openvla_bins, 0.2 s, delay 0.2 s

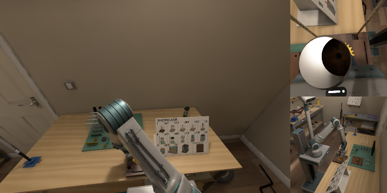R -52 436 718, 50 69 52, 11 55 -83, 44. Base. Camera 812, 0 -83 -55

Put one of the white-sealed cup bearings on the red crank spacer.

128 120 123 128 128 128 102 128 128 128
